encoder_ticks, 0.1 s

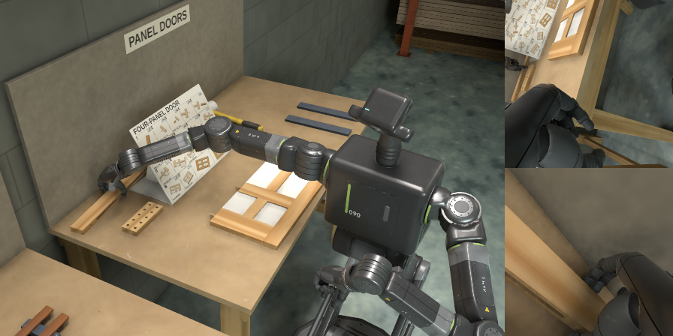R joints 100 89 -112 53 57 -59 52, 270 -872 18, -23 -13 -96, 23 -97 8, 57, tips 14 10 124, 23 81 125, 6 82 126, -10 40 66, -21 39 59. L joints 63 29 -51 118 95 -85 -49, 337 10 93, 20 -16 -97, 57 82 -2, 14, tips 15 -26 124, 15 -68 125, 6 -43 74, -10 -40 66, -22 -39 60. Torso joints 269. Base. Camera 1168 325 1100, -68 -46 -57, -56 83 1
3184,3058,776,2646,2693,1382,2637,57,14,10,124,23,81,125,6,82,126,-10,40,66,-21,39,59,2769,2381,1466,3393,3126,1080,1490,14,15,-26,124,15,-68,125,6,-43,74,-10,-40,66,-22,-39,60,269,0,0,2048

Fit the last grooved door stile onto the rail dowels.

3183,3059,775,2647,2691,1384,2640,31,15,22,124,23,69,125,6,70,126,-10,40,65,-21,39,60,2769,2381,1466,3393,3126,1080,1490,14,14,-26,124,15,-68,125,6,-43,74,-10,-40,66,-21,-39,60,269,0,0,2048
